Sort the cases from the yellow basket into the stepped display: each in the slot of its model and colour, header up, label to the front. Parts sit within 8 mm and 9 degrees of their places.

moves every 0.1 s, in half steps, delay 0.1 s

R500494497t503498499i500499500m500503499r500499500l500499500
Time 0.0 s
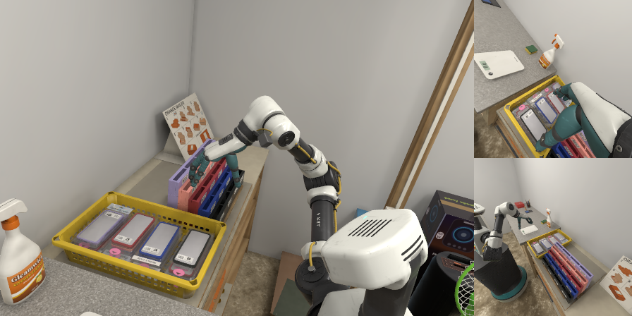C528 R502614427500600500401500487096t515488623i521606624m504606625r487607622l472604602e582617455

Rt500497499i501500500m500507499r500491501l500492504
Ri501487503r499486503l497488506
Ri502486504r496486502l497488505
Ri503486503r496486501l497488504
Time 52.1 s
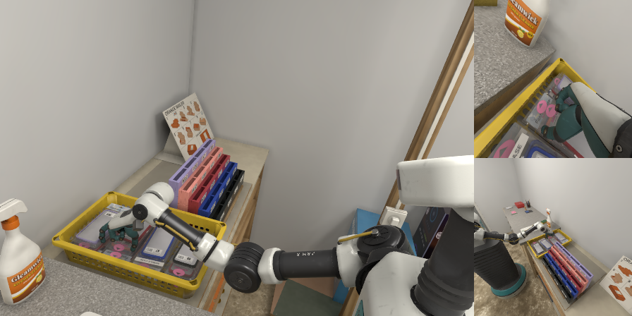C528 R436685435500600500401500512049t515513624i521542564m505613625r490538559l479538554e528654395

Rt500492500
Rt501491499
R500498497t501492499
Rt502495499
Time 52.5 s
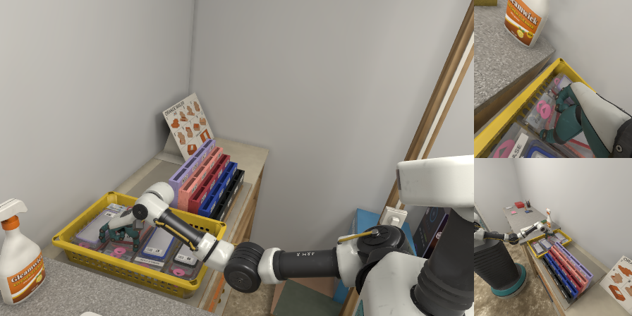C528 R436685435500600500401500512057t515505624i521542564m505613625r490538559l479538554e528654396

Rt502500500
R501492499t501507501
R503478497t501508501
R503462497t500506501
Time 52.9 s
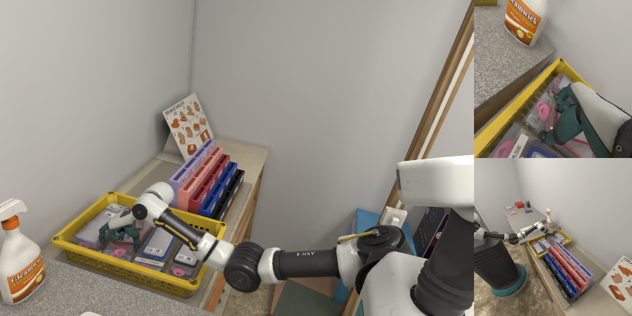C528 R436685435500600500401500512057t516505624i521542564m505613625r490538559l479538554e528654396

R500446497t497503501
R501436501t495502500
R504428510500502500500
R507430529500504500500m500501500
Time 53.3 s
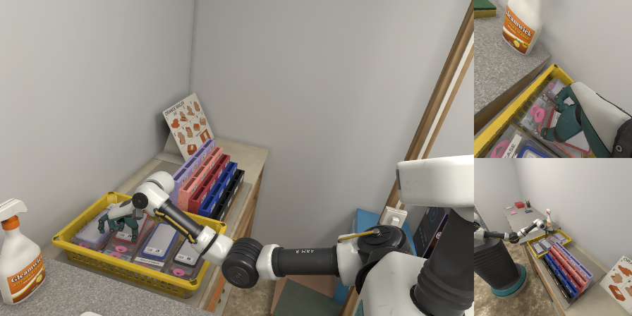C528 R436674436500600500401499512052t513510625i521542564m505613625r490538559l479538554e526651396

R511448560500508500500t498500500
R515470589500510500500t499500500
R518482604499512499500
R518482604500512500500
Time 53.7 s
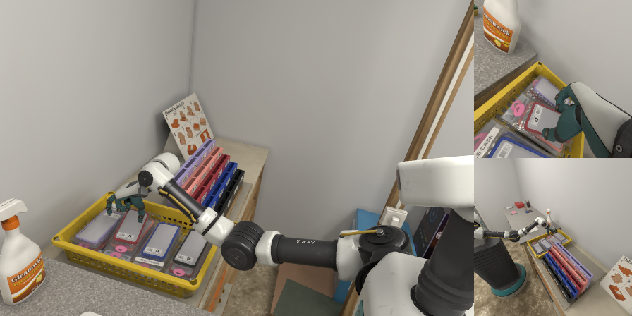C528 R438666450500600500402500518052t511510625i521542564m505613625r490538559l479538554e525643403

R518482592500510500500
R515484580501510501500
R512486562501508501500
R509490543503506500500
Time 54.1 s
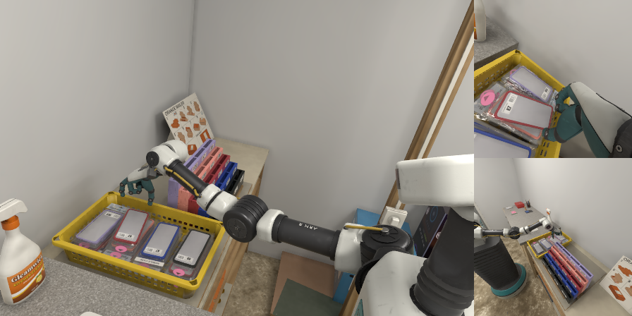C528 R441663469500600499403500525052t511510625i521542564m505613625r490538559l479538554e524629412

R506492522
hold
R506496497500500500500
hold
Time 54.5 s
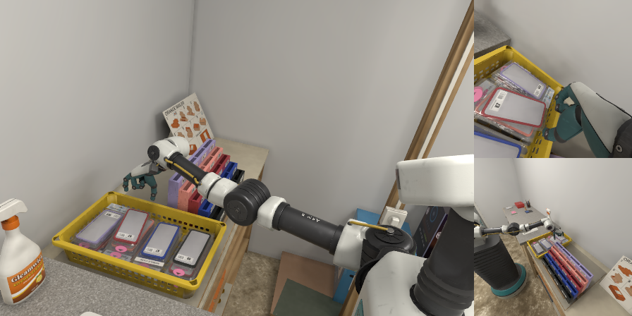C528 R442663474500600500404500527052t511510625i521542564m505613625r490538559l479538554e524617414

hold
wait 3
Rt503498500
Rt504498500
hold
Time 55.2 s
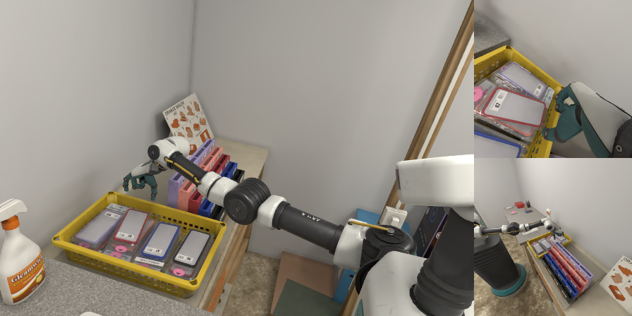C528 R442663474500600500404500526053t512510625i521542564m505613625r490538559l479538554e523616414

hold
hold
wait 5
R507498481
R512500465499498496500
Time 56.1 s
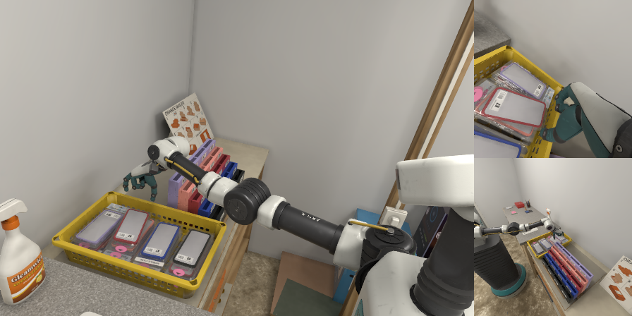C528 R442663474500600500404500526054t515508625i521542564m505613625r490538559l479538554e523617414

R517508447498494491500
R519508437498492491500
R521520430495490488500
R522526432495490486500
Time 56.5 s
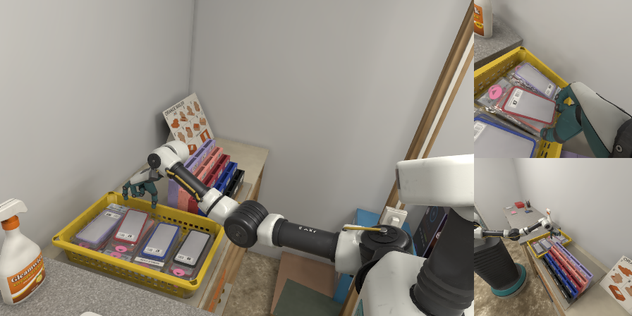C528 R445665463505600499403505523054t515508625i521542564m505613625r490538559l479538554e526633412

R516530446495490486500
R511536464496492487500
R505534485
R503538492
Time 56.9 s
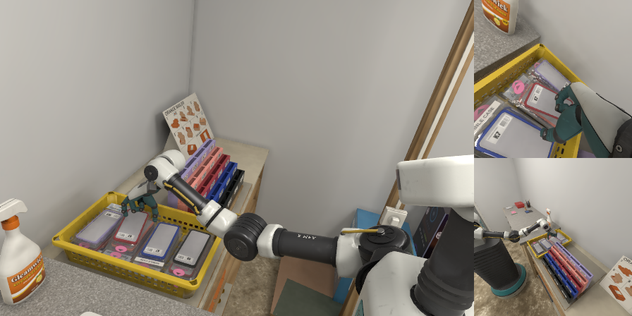C528 R448672454514599497402515516054t515508625i521542564m505613625r490538559l479538554e526640408

R502530496
R503524497
R506516495
R513512491
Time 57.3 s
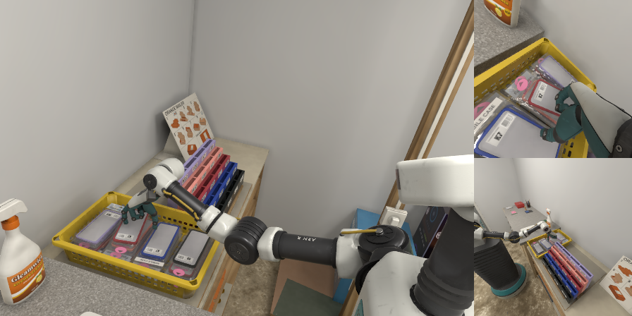C528 R448678454515599496402515516054t515508625i521542564m505614625r490538559l479538554e527642407

R518514487m499499500
R516514488m499498500
R510506491
hold
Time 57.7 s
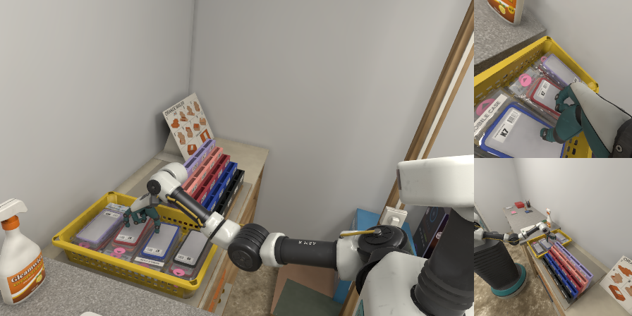C528 R450681452514599497402514516055t515509625i521542564m503616624r490538559l479538554e530648407

R504492496
R506480497m500497501
R503478497m500498500
hold
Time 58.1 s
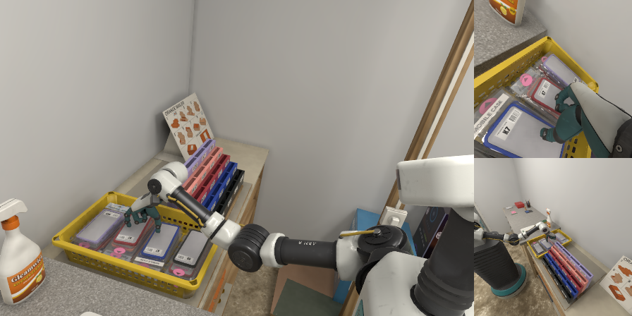C528 R451679452514599497402515516054t515509625i521542564m503613624r490538559l479538554e530648407

R502492496
R503494497
hold
R501490499
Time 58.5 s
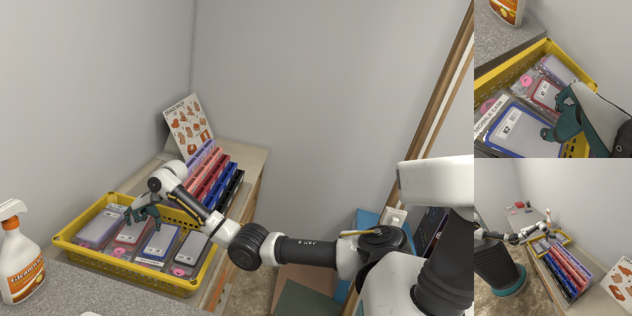C528 R451678452515599496403515516054t515509625i521542564m503613624r490538559l479538554e530647407

R501476499
R501460499
R502448496
R498446507500500503500
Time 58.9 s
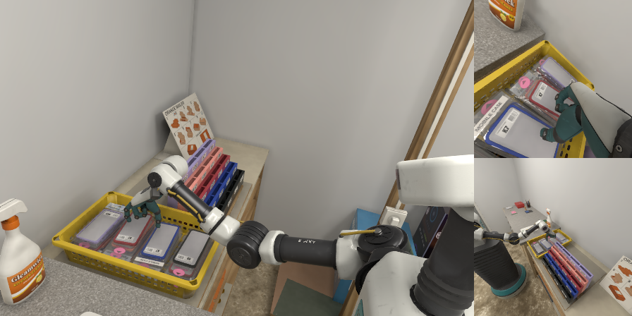C528 R451673452515599496402515516054t515509625i521542564m503613624r490538559l479538554e529646407

R488452532502506509500
R480462556504510513500
R475470568506512516500
R475474562506510516500
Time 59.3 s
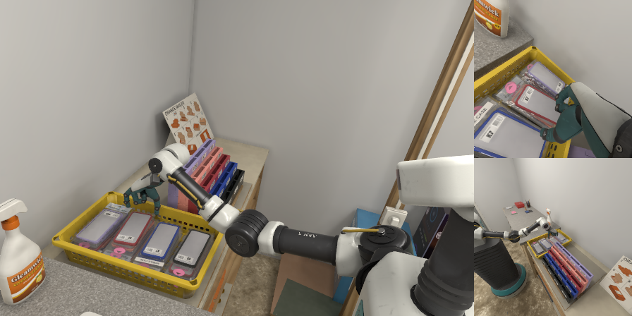C528 R447665460509600497403509521054t515509625i521542564m503613624r490538559l479538554e527639410

R482480549506510513500
R488486532504506510500
R495492515503504506500
hold
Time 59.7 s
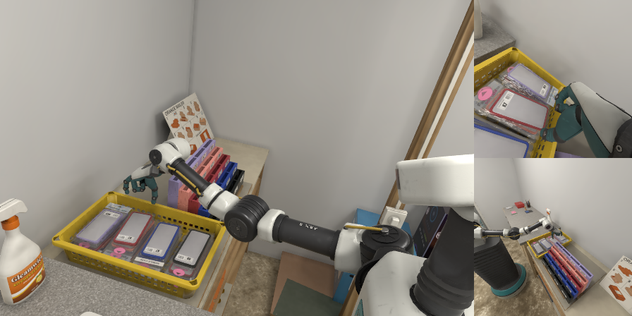C528 R443662470500600500403501526054t515509625i521542564m503613624r490538559l479538554e525629413

hold
R502496496
hold
hold
hold
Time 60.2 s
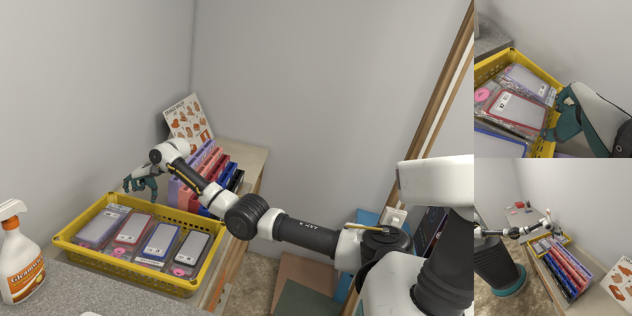C528 R443662470500600500404500527054t515509625i521542564m503613624r490538559l479538554e525628413

hold
hold
R504494496
hold
R504496496
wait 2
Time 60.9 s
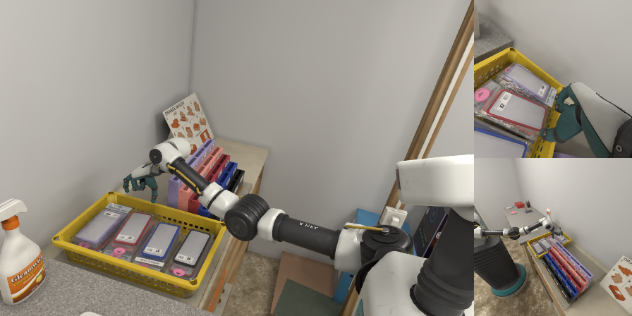C528 R443662470500600500404500527054t515509625i521542564m503613624r490538559l479538554e525628413

Rt500501500m501495501
Rm501493502
hold
hold
hold
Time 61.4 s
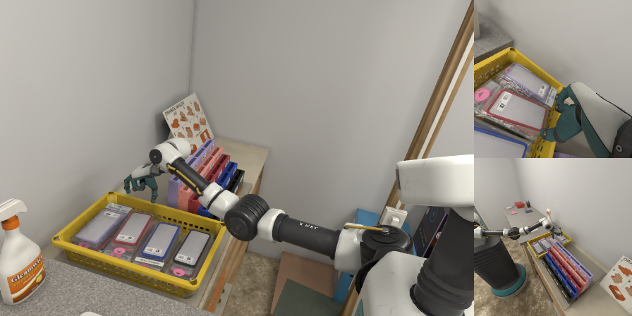C528 R443662470500600500404500527050t515509625i521542564m504607625r490538559l479538554e525629413

hold
Rm500501500
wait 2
R500498476500498500500
R497504452500494500500
R494512425500490500500
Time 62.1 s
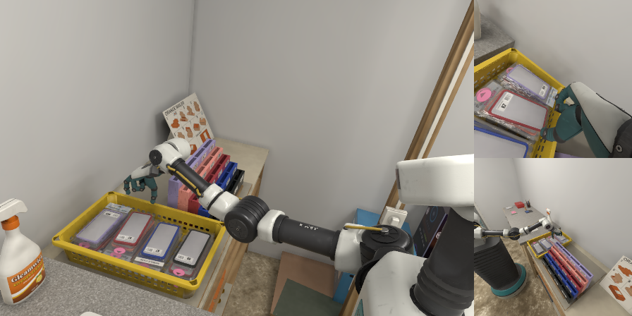C528 R443662468500600500403500526050t515509625i521542564m504607626r490538559l479538554e525630413

R492516410500488500500
R492526398500486500500
R490534396500482500500
R491546400500480500500
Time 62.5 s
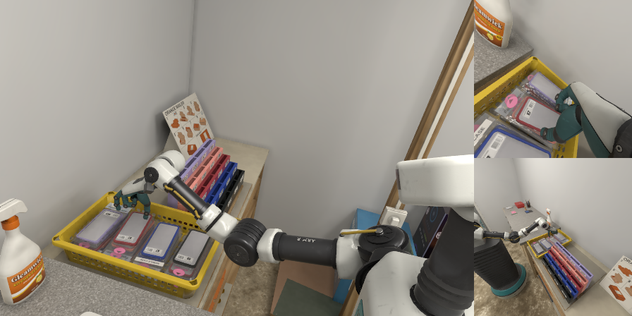C528 R441667450500600500402500517050t515509625i521542564m504607626r490538559l479538554e527643406

R492552416500480500500
R496558442500484500500
R498552467499488501500
R499540487
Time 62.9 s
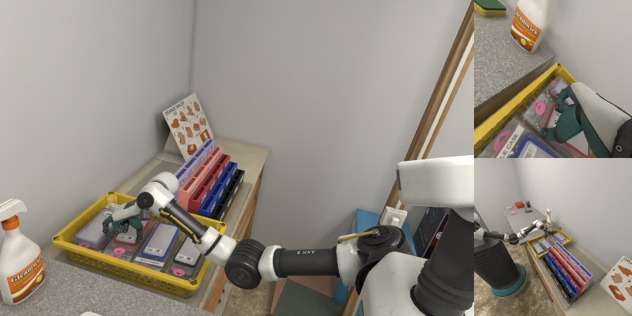C528 R439679435500600501400500505050t515509625i521542564m504607626r490538559l479538554e528653398

R502526496
R502514496
R502506496
hold
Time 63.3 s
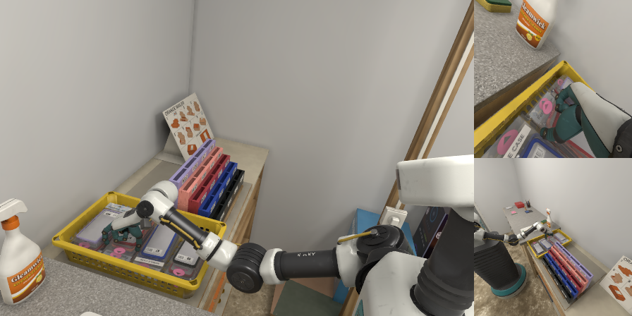C528 R439684434499600500400499503050t515509625i521542564m504607626r490538559l479538554e530656397

hold
Rm500499499
hold
Rm501498499
hold
R501496499m501499501
Rt501500499
R500498500m499499502
R501498499m498499502
Rt499500500m498500501
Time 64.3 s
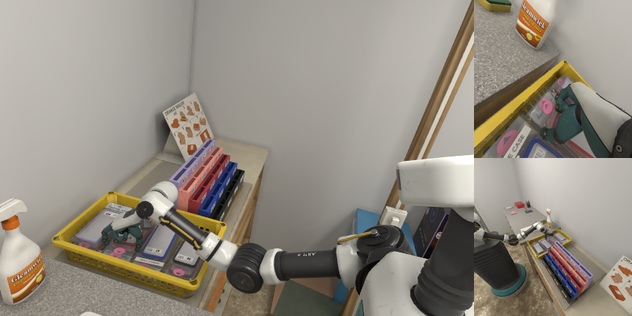C528 R439685434499600500400499503049t515510624i521542564m505605625r490538559l479538554e530656397

Rm498501500
R501498499m499502499
Rt500505501m500491501
Rm501489501
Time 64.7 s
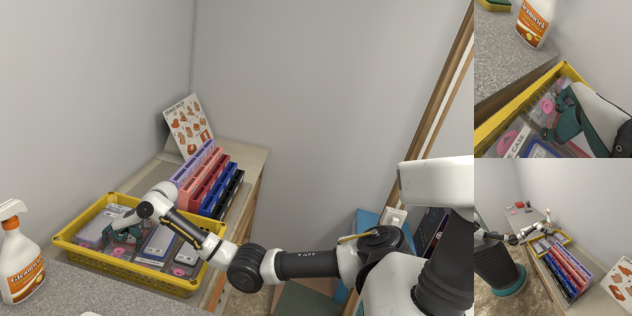C528 R439684434499600500400499503050t515509624i521542564m503607626r490538559l479538554e530656397

hold
Rt500505500m500494501
Rt500506499
Rt500507499m500496501
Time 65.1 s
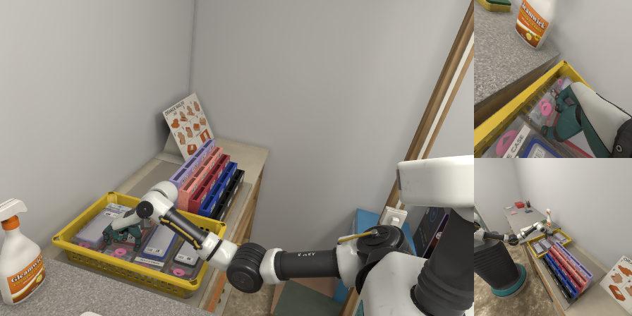C528 R439684435499600500400499503042t515513625i521542564m504599627r490538559l479538554e530656397

Rt500508498
hold
hold
hold
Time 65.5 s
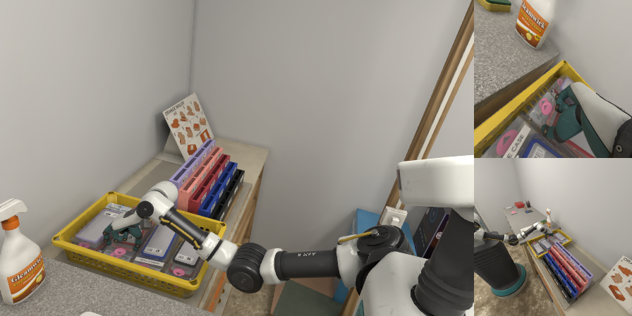C528 R439684435499600500400499503041t515515624i521542564m503601627r490538559l479538554e530656397

Rt499499502m501494500
Rt499500502
Rt499502502
Rt500502500
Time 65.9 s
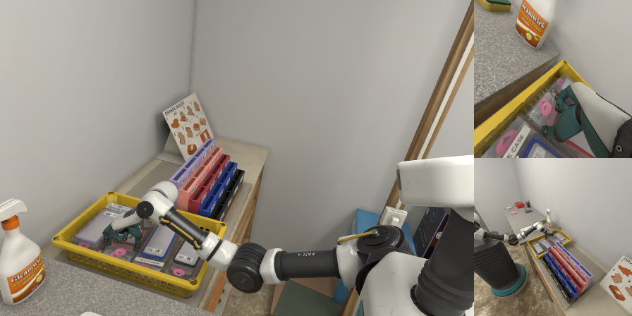C528 R439684435499600500400499503042t515513625i521542564m504599627r490538559l479538554e530656397

Rm500495500
Rt501502499
hold
hold
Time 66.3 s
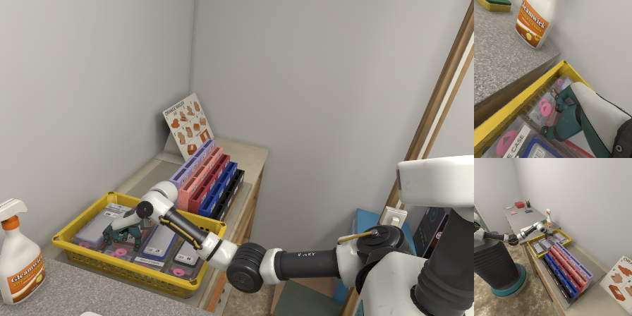C528 R439684435499600500400499503042t515512625i521542564m504598627r490538559l479538554e530656397

hold
R500488497494500500500
R497480497490502501500
R485470495486510502500
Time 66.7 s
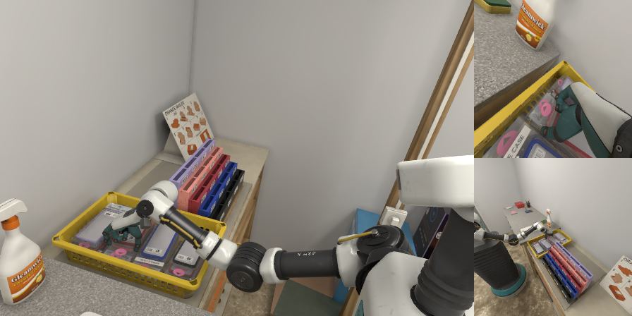C528 R438684434499600497400499503043t515512625i521542564m504598627r490538559l479538554e530655397

R474466489483516502500
R467464478481518503500
R468468473483516505500
R474484465493512504500
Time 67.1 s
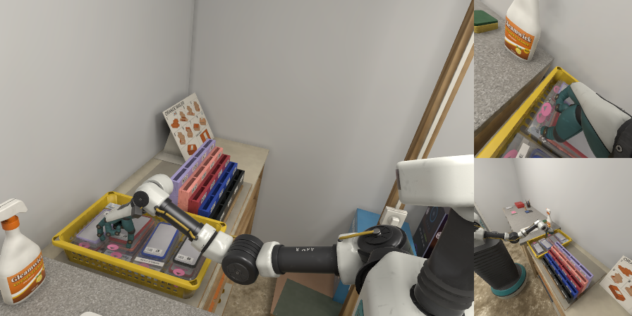C528 R433678432496599486401498514043t515512625i521542564m504598627r490538559l479538554e526650398

R484498464503506500500t499506499m500495500
R493504471t499508498
Rt499509498
Rt499511498
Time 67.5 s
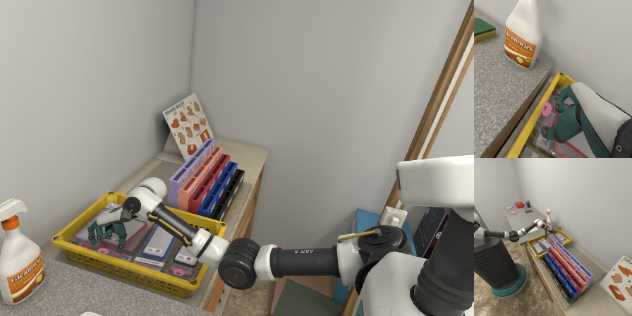C528 R429678426495599485402498518043t515513624i521542564m504599626r490538559l479538554e524649393

Rt499512499
hold
Rt502488500m500510498
Rt505486500m500511498
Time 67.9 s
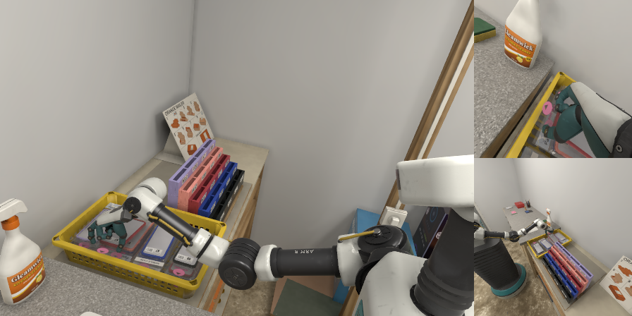C528 R429678426495599485402498518041t514515624i521542564m504601626r490538559l479538554e524649393

Rt507485500
Rt501493500m500508499
Rt497499500
Rt496503500
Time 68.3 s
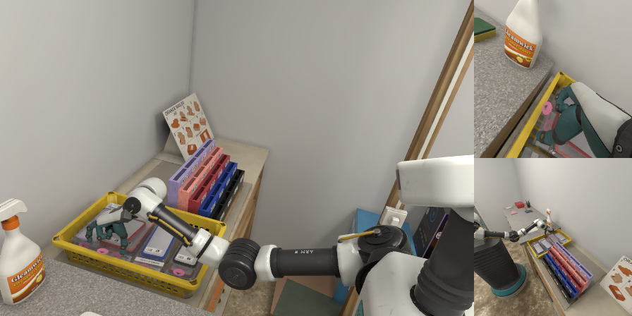C528 R429678426495599485402498518062t519501624i521542564m504613624r490538559l479538554e524649393

Rt498504500
hold
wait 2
R502498496506500497500
R502498493513500496500
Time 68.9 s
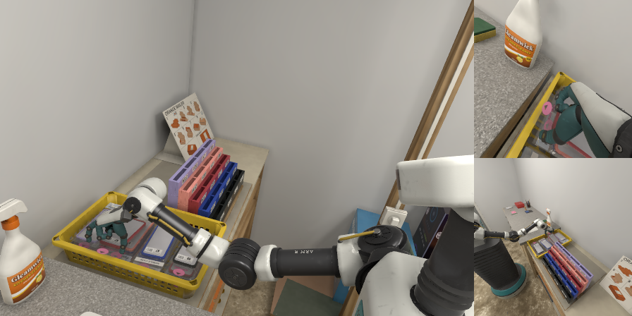C528 R429678426495599486402498518059t516505624i521542564m504615624r490538559l479538554e524649393

R501500489517500495500
R501502489520500495500
R502502490522500494500
R502502490522500494500
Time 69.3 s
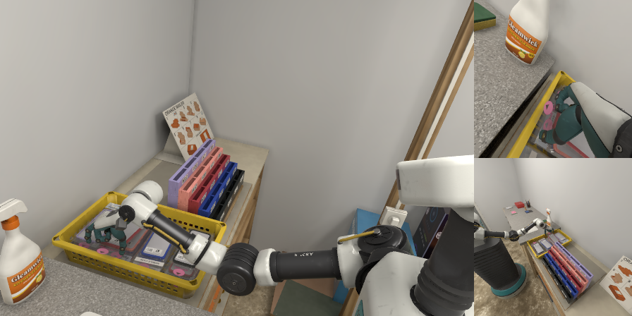C528 R429679425499600498402499518059t516505624i521542564m504615624r490538559l479538554e523650390

R502500490520498493500
R502504490519498494500
R502512493513500496500
R500524494507500499500
